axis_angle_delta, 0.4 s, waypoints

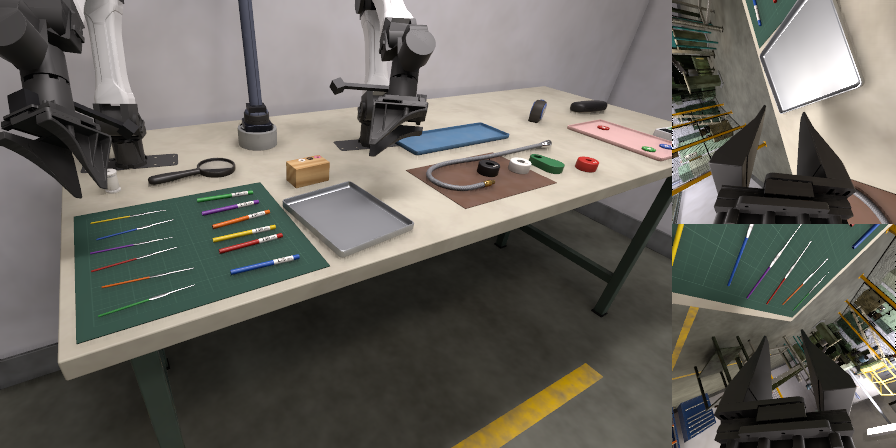R 393 -314 108, 70 7 -71, 32 86 40, 43. L 344 167 114, 66 -35 -67, -57 34 -74, 46. Camera 1004 -159 396, -78 31 -54, 33 94 5

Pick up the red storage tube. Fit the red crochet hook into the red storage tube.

right position: 2.1 -0.4 -0.9; rotation: 0.38 0.69 -0.61 21.1; gripper: 3.0
left position: 3.2 -7.4 -0.2; rotation: 0.51 -0.22 -0.83 34.2; gripper: 3.5
